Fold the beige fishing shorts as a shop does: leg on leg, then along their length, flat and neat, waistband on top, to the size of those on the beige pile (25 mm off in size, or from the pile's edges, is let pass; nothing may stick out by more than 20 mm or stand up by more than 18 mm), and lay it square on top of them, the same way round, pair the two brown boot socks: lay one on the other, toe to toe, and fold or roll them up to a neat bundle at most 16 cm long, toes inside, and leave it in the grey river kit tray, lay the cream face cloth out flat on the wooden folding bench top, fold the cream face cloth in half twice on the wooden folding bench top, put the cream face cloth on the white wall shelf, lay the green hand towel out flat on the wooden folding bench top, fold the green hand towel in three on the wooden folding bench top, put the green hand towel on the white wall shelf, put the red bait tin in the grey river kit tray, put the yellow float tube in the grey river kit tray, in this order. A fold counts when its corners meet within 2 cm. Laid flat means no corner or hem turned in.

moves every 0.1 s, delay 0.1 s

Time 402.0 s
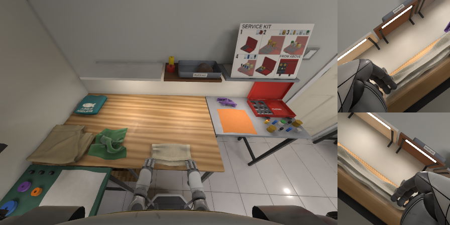C548 R530685300497579562496438579072t511507634i525596635m507596635r489595631e608632217 L474685303509579561490562422071t511493634i525405635m507405635r489405632e389632228 E500548

Lm499501500
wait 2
R500502498500500500500i500497500m500498501 L500500498
R500502496 L500501496i500501500
R500502494500500500500e502499501 L500501494501500500500
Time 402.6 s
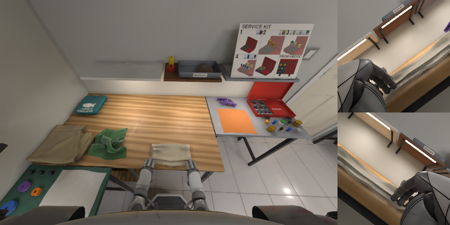C548 R530685300496578562496438578073t511507634i525597636m507596635r489595631e608632217 L474685303509579561490562422072t511493634i525405635m506405635r489405632e389632227 E500548

R500502492i501496500m500496500 L499501492
R499502491500500500500i501495500 L499500491501500500500i500502500m500502500
R499502490501500500500m500495500 L499500491501500500500
R499502490m499494500 L499501491502500500500
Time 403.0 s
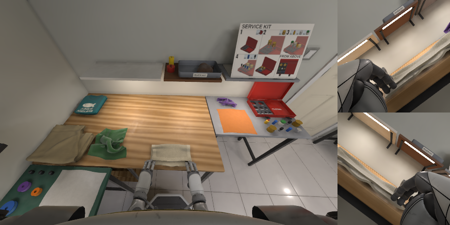C548 R529685297496577563496437577074t511507634i525597635m507597636r489595631e608631217 L474685300509578562490563423072t511493634i525404635m506404635r489405632e389631226 E500548

R500502490500499500500i500495501 L499501491i500502500m500502500
R500502491500500500500 L500501491501500500500
R500503491501500500500i500495500m500494499 L500501491501500500500m500503500
R499503491i500494500 L499501492501500500500i500502500
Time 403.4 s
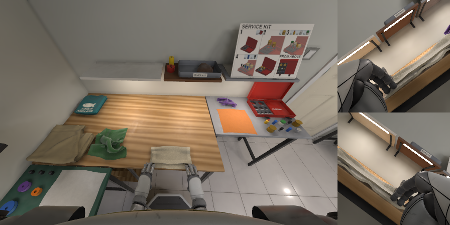C548 R529685294496576565496435576073t511507634i525596636m506596636r489595631e608631215 L474686296509576564490565424072t511493634i525405635m506405635r489405632e389631224 E500548

R500502490500500500500 L499501491501500500500
R499502490500500500500i499494500 L500501491501500500500
R499503490 L500501491501500500500
R500503492500500500500m499495500 L499501493i500502501
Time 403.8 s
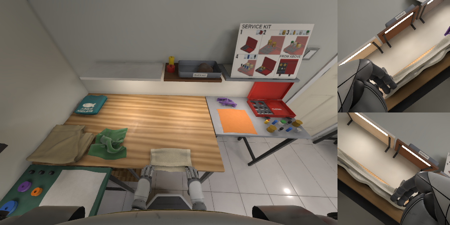C548 R529686291496575566496433575072t511507634i525595635m507595635r489595631e608631213 L474686293509575565490566426071t511493634i525405635m506405635r489405632e389631222 E500548

R501502495 L499501495
R500502498 L500500498500500500500
Ri500503500 Li500500499
R500500500i501504500m500501500 Li500499500m501501500
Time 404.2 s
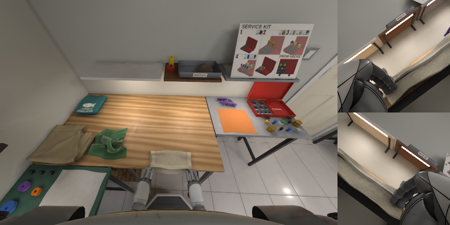C548 R529686288496574567496433574067t511507634i524590635m506590635r489595631e607631212 L474686290509574566490567426070t511493634i525407636m506407635r489405632e389631221 E500548

Rm501502500 Li500498500m501500500
Ri501503500m501503500 Li500499500
Rm501503500 Lm500499500
Ri500502500m500503500 L500500501
R500500501m500503500
Lm499499500
Rm500503501
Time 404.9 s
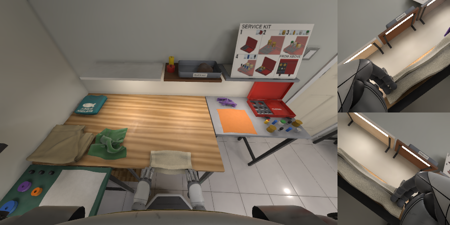C548 R529686288496575567496433574071t511507634i525595635m507593635r489595631e607631212 L474686291509575566490567426071t511493634i525406636m507406635r489405632e389631221 E500548

Lm499499500
Rm500503501
R500499502t501503500i500497500m500497500r500497500 L500500501t500497500i500503500m500504500r500503500
Rt501505500i500495500m500495500r500495500 L500499502t501496500i500504500m500505500r500504500
R500498503i500495500m500495500 L500498502i500505500r500505500
